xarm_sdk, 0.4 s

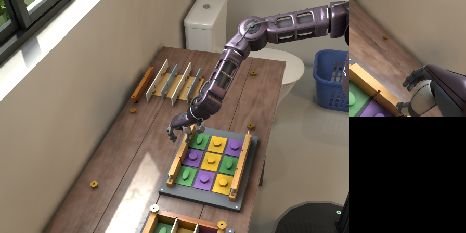R 616 -11 106, 1 -1 -100, 96 -27 1, 31, tips 13 17 104, 20 61 105, 6 61 105, -9 34 55, -18 33 50. Base. Camera 516 941 1076, 9 -74 -67, -100 -5 -7
arm.set_servo_cartesian([616.2, -11.3, 106.5, 179.2, 0.4, 74.2])
arm.set_gripper_position(325)
arm.move_thumb(12.5, 17.4, 104.4)
arm.move_index(20.3, 60.8, 105.3)
arm.move_middle(5.8, 61.0, 105.3)
arm.move_ring(-8.6, 33.5, 55.1)
arm.move_little(-17.6, 32.6, 49.8)
base.move(0.0, 0.0, 0.0)

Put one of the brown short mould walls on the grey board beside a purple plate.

arm.set_servo_cartesian([616.4, -9.0, 106.5, 179.2, 0.5, 74.2])
arm.move_thumb(12.5, 17.5, 104.4)
arm.move_index(20.3, 60.6, 105.3)
arm.move_middle(5.8, 60.8, 105.2)
arm.move_ring(-8.6, 33.7, 54.6)
arm.move_little(-17.2, 32.5, 49.7)
base.move(-0.3, -15.6, 1.8)
